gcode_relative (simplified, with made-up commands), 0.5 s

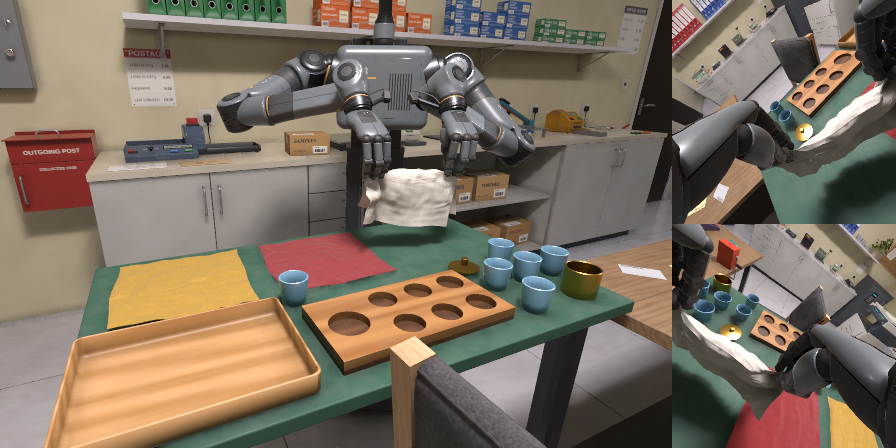R 521 -49 198, -2 5 -100, 95 31 0, 0, tips 17 42 122, 24 56 124, 6 55 123, -13 53 121. L 475 126 195, 1 -5 -100, -98 -20 0, 0, tips 16 -39 124, 24 -52 126, 6 -52 125, -13 -48 121. Base. Camera 1388 -132 381, -94 -1 -34, -1 100 1

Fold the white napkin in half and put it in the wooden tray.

T1 G91 G1 X0.0 Y0.0 Z0.0 A0.0 B0.0 C0.0 S0.3
T2 G91 G1 X-0.3 Y0.0 Z0.2
M100 (base) -59.4 0.0 0.0
